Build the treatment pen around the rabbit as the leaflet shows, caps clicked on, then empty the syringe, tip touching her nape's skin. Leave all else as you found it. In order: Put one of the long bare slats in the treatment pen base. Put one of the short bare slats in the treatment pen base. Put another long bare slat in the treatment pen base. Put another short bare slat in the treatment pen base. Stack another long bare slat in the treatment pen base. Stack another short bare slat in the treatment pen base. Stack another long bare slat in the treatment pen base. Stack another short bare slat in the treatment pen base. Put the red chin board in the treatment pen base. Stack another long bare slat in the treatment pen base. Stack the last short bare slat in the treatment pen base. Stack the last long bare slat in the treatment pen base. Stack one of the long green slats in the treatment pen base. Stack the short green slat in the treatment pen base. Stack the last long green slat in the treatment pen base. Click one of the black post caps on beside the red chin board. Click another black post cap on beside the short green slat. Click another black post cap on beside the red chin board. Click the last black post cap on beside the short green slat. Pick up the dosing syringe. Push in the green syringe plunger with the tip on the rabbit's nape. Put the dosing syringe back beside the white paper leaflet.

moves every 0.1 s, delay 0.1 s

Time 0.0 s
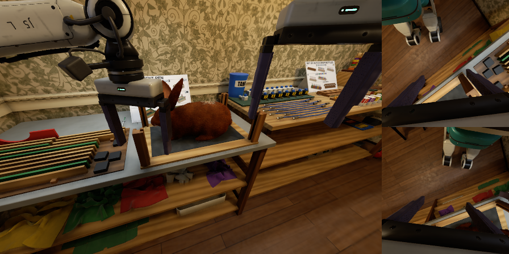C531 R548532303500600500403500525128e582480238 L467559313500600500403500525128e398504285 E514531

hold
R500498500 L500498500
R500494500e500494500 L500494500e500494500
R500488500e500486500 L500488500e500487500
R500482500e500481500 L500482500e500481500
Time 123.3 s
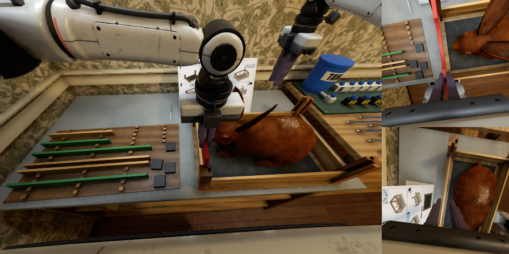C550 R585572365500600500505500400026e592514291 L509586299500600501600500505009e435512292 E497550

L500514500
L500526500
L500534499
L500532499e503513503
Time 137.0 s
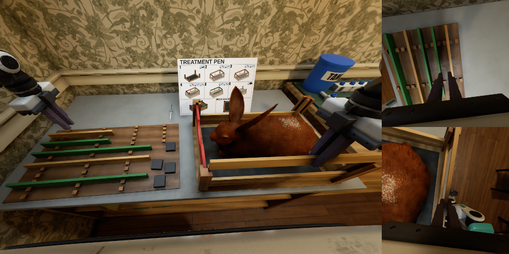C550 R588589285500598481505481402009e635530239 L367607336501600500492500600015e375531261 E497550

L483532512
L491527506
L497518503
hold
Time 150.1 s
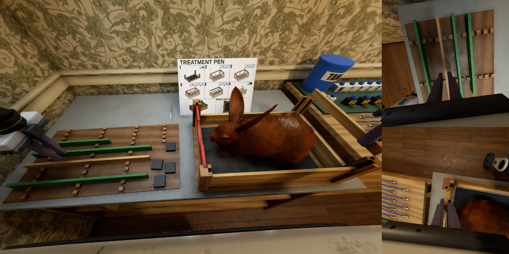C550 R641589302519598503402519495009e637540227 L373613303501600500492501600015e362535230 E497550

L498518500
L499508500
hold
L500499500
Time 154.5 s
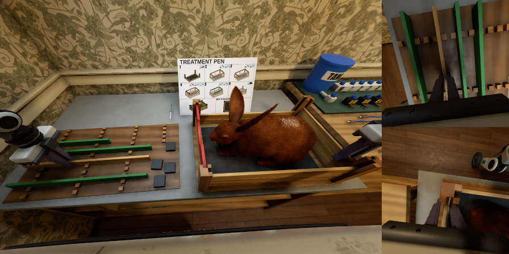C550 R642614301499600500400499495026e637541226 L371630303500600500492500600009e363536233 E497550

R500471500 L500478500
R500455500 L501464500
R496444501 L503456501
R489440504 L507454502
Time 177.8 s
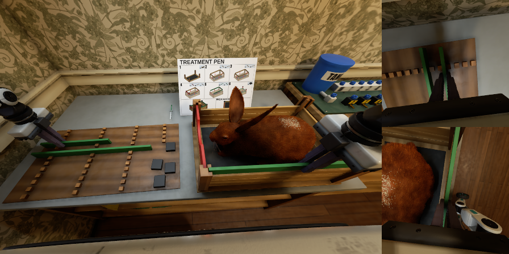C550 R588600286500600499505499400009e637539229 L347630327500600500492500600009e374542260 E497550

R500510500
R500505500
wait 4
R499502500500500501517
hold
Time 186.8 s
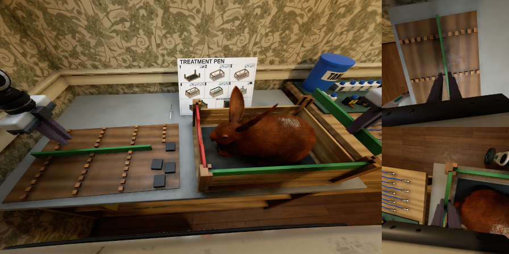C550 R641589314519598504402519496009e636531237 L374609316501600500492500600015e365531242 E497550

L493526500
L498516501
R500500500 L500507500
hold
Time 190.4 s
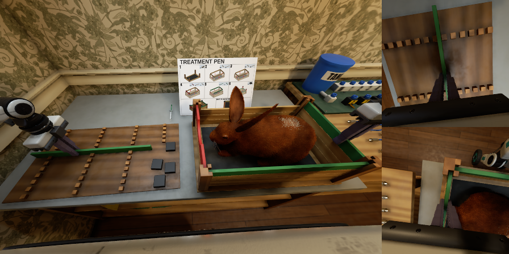C550 R641604313500600500400500495009e636533238 L370630316500600501492499600009e366537245 E497550

hold
hold
R500502500500500500517
hold
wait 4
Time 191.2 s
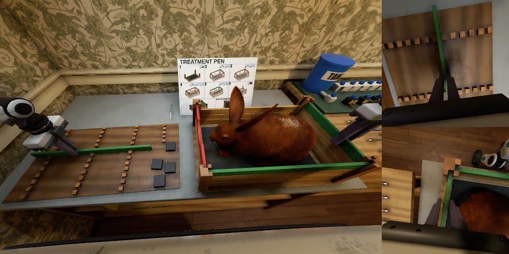C550 R641605313500600500400500495026e635533238 L370630316500600501492499600009e366537245 E497550

R500494500 L500496500e499496501
R500484500 L500488500e499494499
R500469500 L501475500e499493496
R500452500 L500462500e498491492
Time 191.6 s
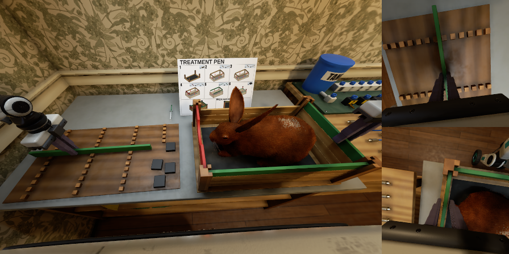C550 R641600313500600500400500495026e635533238 L370627316500600501492499600009e366536245 E497550

R495445501500497500500 L504453500e498489493
R487449503500492500500 L511451501
R479458505499485500500 L522453503
R471469507499477500500 L534457504
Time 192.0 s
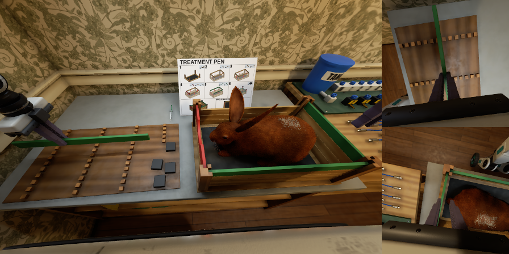C550 R638580314500600501401500489026e635529240 L372609316500600501492499600009e365531241 E497550

R466474508499471500500 L541460505499501500500
R464475509500470500500 L543460505
R463475509500470500500 L543460504499501499500e509482516
R462474509500470500500 L543461504e511480518
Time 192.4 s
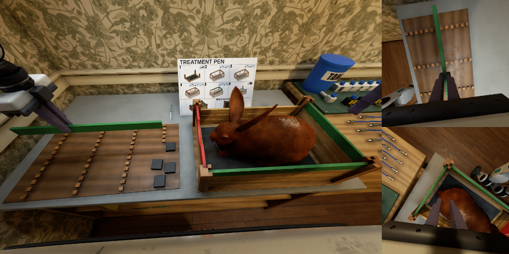C550 R622566318500600501416500446026e632522246 L391588318499600501493499600009e367526246 E497550

R462474509500471501500e489485520 L543461505e513481520
R462475509499471501500 L544461505e516481522
R462475509499471500500 L544461505e518479521
R462474510500471500500 L543461505500501499500e521478522
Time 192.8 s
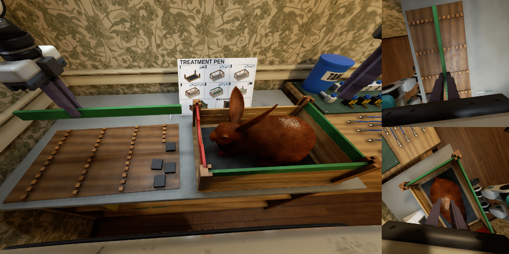C550 R605554322500600500448500414026e628515254 L410571320499600500493500600009e373518255 E497550

R462475509500470500500 L543462504e523478521
R462477508500470501500e481478516 L545464505e527478522
R459480508500475501500e480478514 L549469505500501500500e530479523
R453484507501482500500e476477515 L553476505e533481523
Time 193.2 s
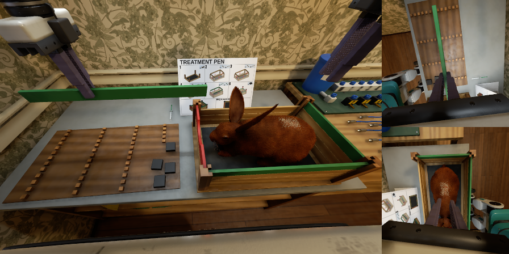C550 R590544325500600499486499401026e619506263 L428556322500600500494500600009e383508264 E497550

R445489506501489500500e473477515 L555484506e536484522
R439493504e470480517 L556491506500500499500e537487521
R435497503500499501500e467484520 L558496506e539490520
R434499503e464486521 L558499506e541493519
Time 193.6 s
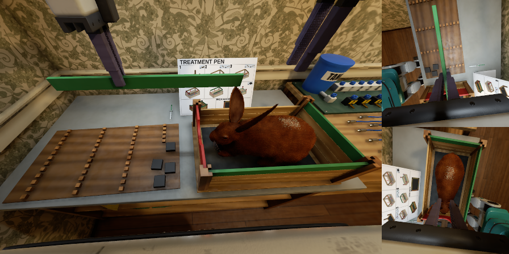C550 R563539328501600500505500400026e607496270 L455548325499600500495500600009e400500275 E497550

R434500503e461488520 L557500506e542495517
R434500503e457490519 L554500505e542496514
R441502502e459493517 L544501504e536498510
R452505502e467497513 L529500503
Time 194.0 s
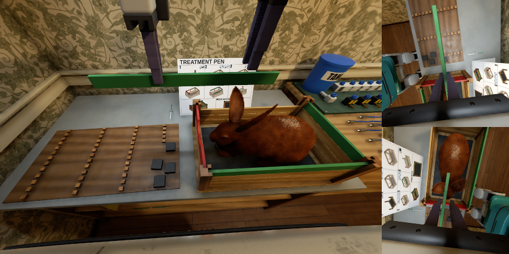C550 R537539329501600500505500400026e589490279 L477548327499600499495501600009e419497282 E497550

R465512501e477501510 L516500502
R476520500 L506500501
R484524500
R488522500
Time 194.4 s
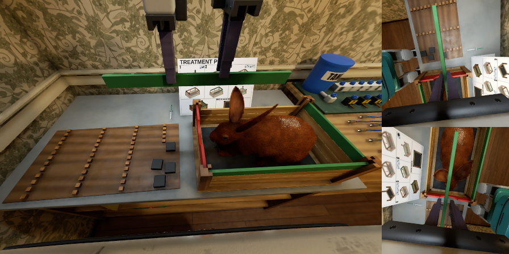C550 R520544329500600500505500400026e578490284 L486548328500600500495500600009e427497284 E497550

R492515499
R497506499
hold
hold
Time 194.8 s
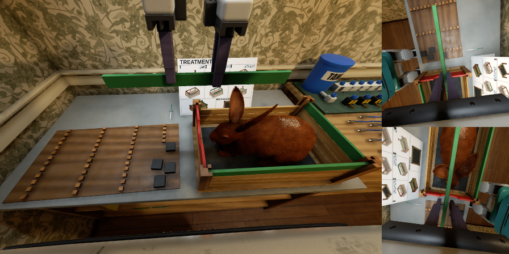C550 R517551329500600500505500400026e577493286 L485548328500600500495500600009e427497284 E497550

R500500500500500500474
hold
hold
hold
hold
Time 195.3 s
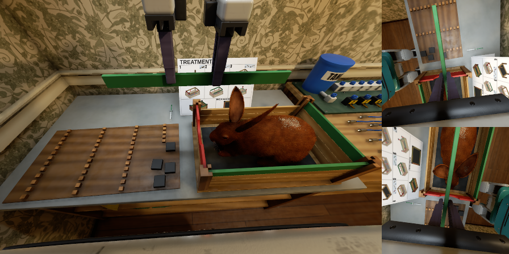C550 R517551329500600500505500400009e577493286 L485548328500600500495500600009e427497284 E497550

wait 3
L500500500500500500540
L500500500500500500540
L500500500500500500540
L500500500500500500539
hold
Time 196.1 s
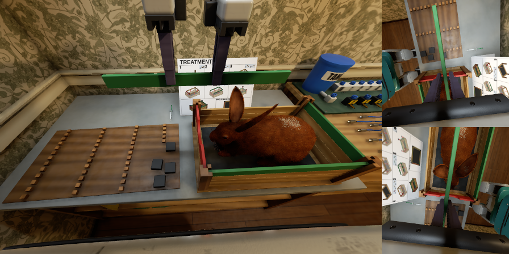C550 R517551329500600500505500400009e577493286 L485548328500600500495500600034e427497284 E497550

hold
R505499500 L500495500
R515499501 L500486500
R531500503e523501493 L492479499
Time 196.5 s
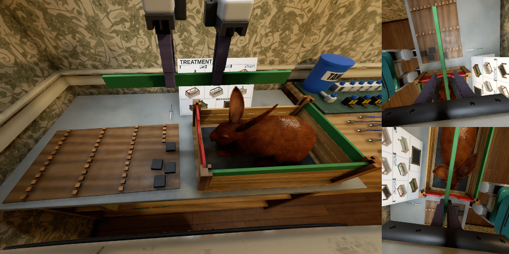C550 R518551329500600500505500400009e578493286 L485547328500600500495500600051e427497284 E497550

R548500506e533503489 L476475498
R556499516502500500500e535507489 L458478498
R555498531504500500500e527509492 L445488497
R551499541506501500500e518510496 L449507493
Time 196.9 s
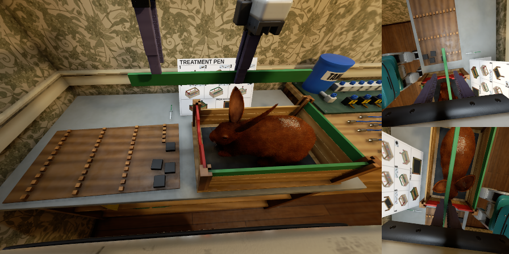C550 R536551333499600502506502400009e591495282 L475538327500600500495500600051e421494281 E497550

R549499545508501500500e513510498 L466528487
R550499547508500501500e509510500 L487544482
R550500547508500501500e505510503 L505552479
R546510540508500500500e507512503 L514557479499499500500
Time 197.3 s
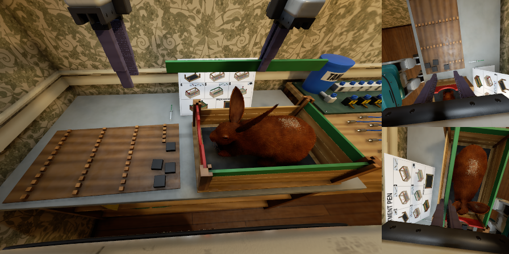C550 R559550352498599511505511401009e597499281 L460548322500600501495499600051e403499276 E497550

R537528529506500500500 L516557479
R528542517 L517557478e497518507
R521550508 L517557479e500517508
R516553503 L517556479500499500500e505518511
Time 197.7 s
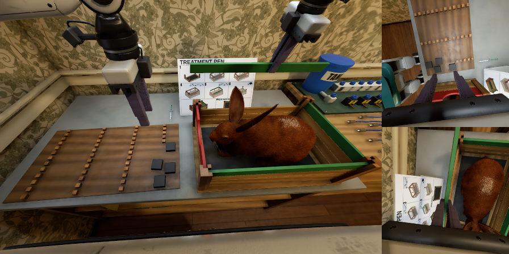C550 R576561365497598518505518402009e601507282 L466573312500600500494500600051e400507278 E497550

R514554501 L516556479e507520512
R513547500 L515553480e508521512
R509533500 L512547484e509520511
R505518500 L509541489e507517509
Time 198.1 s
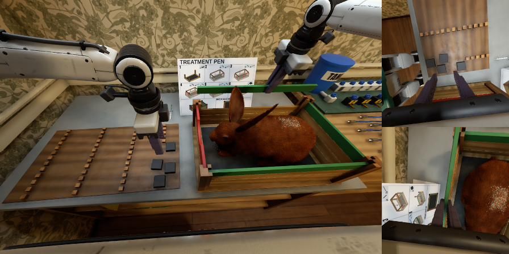C550 R582584366497598518505518402009e607516282 L473598303499600500493500600051e403515284 E497550

L506537492
R500501500 L504534495
L502533497
L501530498
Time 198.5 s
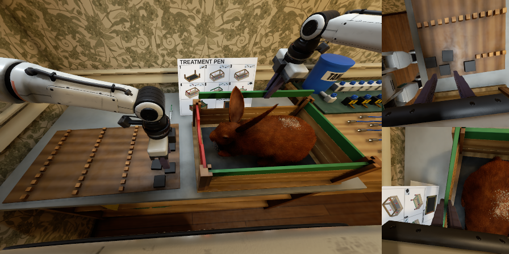C550 R584589366497598519505519402009e608518282 L477615299499600500493500600051e407524288 E497550

L500525499
L500516500
L500507500
hold
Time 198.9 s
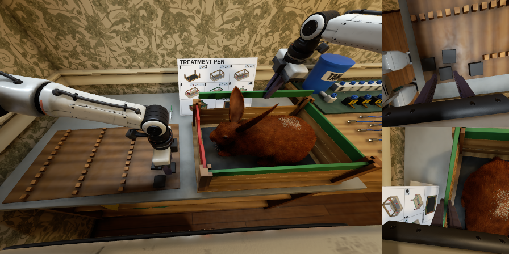C550 R584589366497598519505519402009e608518282 L477626299500600500493500600051e408530289 E497550

hold
R500501499500501500500 L500503500
R499502499 L500507500
R499504499 L501511500e504504502
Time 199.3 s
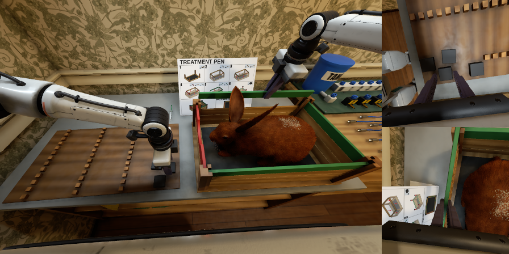C550 R584589366498598519504519402009e608518282 L477628299500600500493500600051e408531289 E497550

R500506500 L501512500e504504502
R501505499 L500510500e502506501
R502502497501501500500 L500508500e502504501
R503501499 L500505500
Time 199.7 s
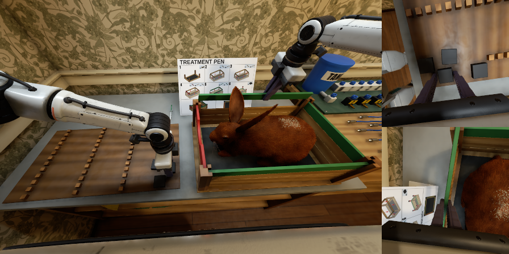C550 R584592365498598519504519402009e609519281 L477633299500600500493500600051e410533290 E497550

R504501501500500500500
R502502501499500499500
R501502501
R501501499500499500500
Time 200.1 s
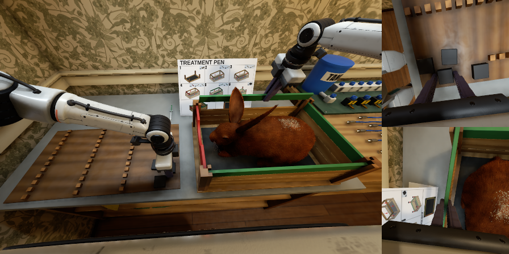C550 R585593365499598519504519402009e609519281 L477634299500600500493500600051e410534290 E497550

R501502498499499500500
R500503499494499499500
R500503501489500499500
R500505501488501499500
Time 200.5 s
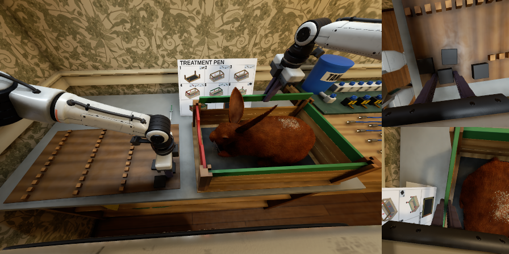C550 R585593365500599513505513401009e607520283 L477634299500600500493500600051e410534290 E497550

R500505501490500500500
R500504501494500501500
hold
hold
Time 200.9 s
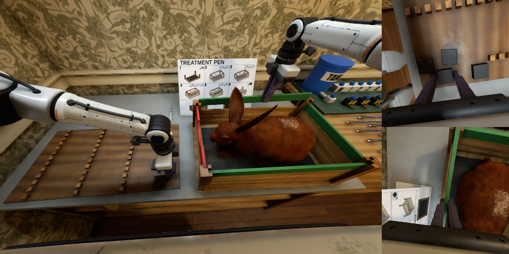C550 R585595365501600500505500400009e596523291 L477634299500600500493500600051e410534290 E497550

hold
R500506500 L500500500500499500460
R500513500 L500500500500499500460
R500519500 L500500500500500500460
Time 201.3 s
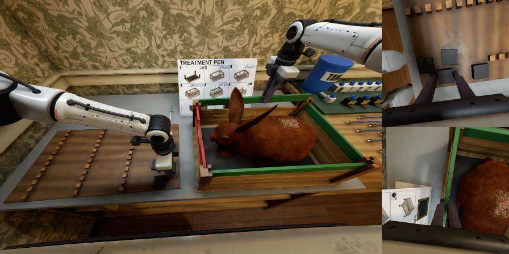C550 R585597365500600500505500400009e596523291 L477634299500600500492500600051e410534290 E497550

R500521500
R500517500 L500500500500500500460
R500510500 L500500500500500500490
R501505500 L500500500500500500490
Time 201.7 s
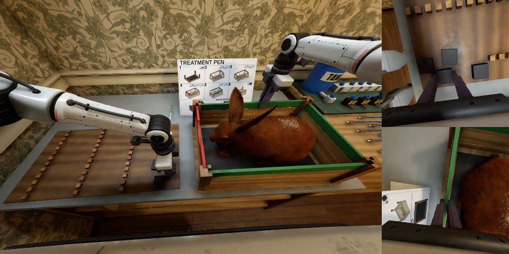C550 R584605365499600500505500400009e596528292 L477634299500600500492500600043e410534290 E497550

R500503500500500498500 L500500500500500500490
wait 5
R501503500500500499540
R501503500500500499540
R500503500500500498540
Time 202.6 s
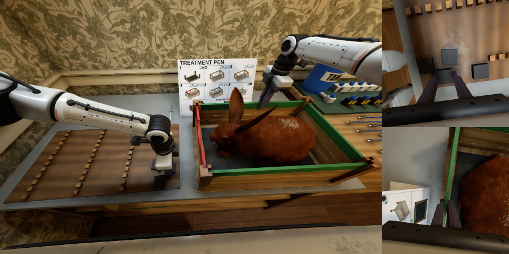C550 R584605365499600500505500400009e597528292 L477634299500600500492500600043e410534290 E497550

R500503500500500499540
R500503500499500499540
R500500500500500499519
hold
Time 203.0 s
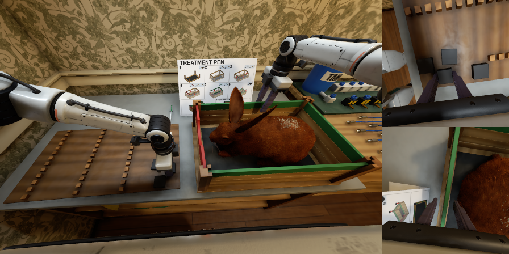C550 R584606365500600500505500400049e596528292 L477634299500600500492500600043e410534290 E497550

hold
R501495500 L500495500
R500487500 L500485500
R500473500e498486499 L500468500
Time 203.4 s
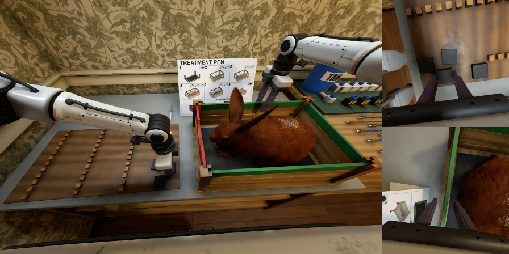C550 R585605365501600500505500400051e597528291 L477633299500600500492500600043e410534290 E497550

R500458500e495479499 L500450500
R499447500e494477498 L500438500
R499444499e492478499 L500434499
R500453500e489482501 L507436496499501500500
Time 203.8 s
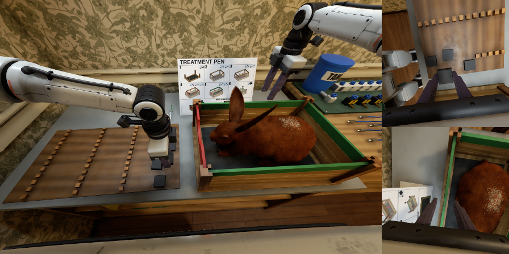C550 R584584365500600501505501400051e595519291 L477608299500600501492499600043e406522287 E497550

R500469500e490488502 L519441490
R500483500 L534455482
L549477474499501501500e546481510
L556494471e556486511
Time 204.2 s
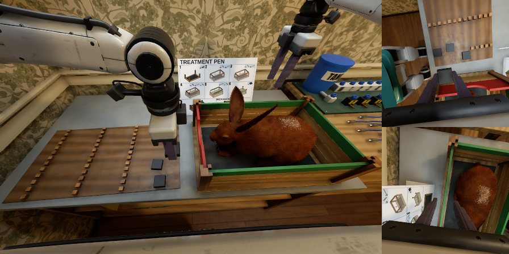C550 R584572365501600500505500400051e592513291 L488586293500600500493500600043e411509285 E497550

L556502471500501500500
L544508477
L525514487
L511514495500500498500
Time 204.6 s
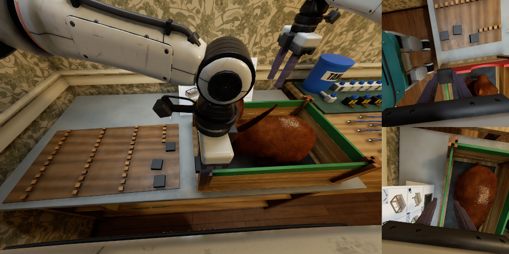C550 R584572365501600500505500400051e592513291 L507587283498600500495500600043e435505289 E497550

hold
hold
hold
L500502500
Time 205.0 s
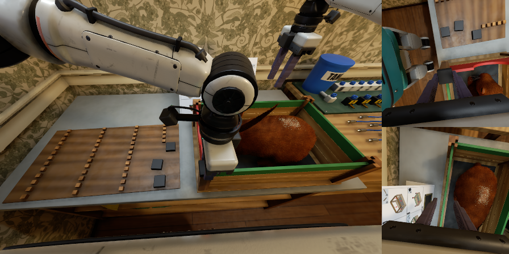C550 R584572365501600500505500400051e592513291 L510590281500600500495500600043e438507290 E497550

L499505501
L499505501
L500504500
L500505500
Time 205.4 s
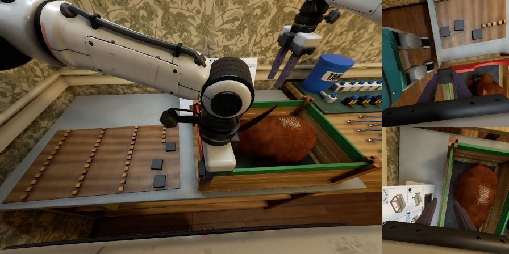C550 R584572365501600500505500400051e592513291 L510592282500600500495500600043e437508290 E497550

L500506500
hold
L500501500
hold
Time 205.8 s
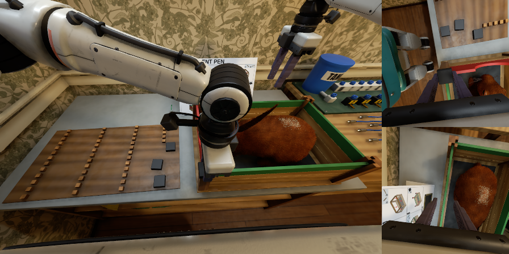C550 R584572365501600500505500400051e592513291 L510594281500600500495500600043e438509291 E497550

hold
L500503500
L500505500
L500506500
L500509500
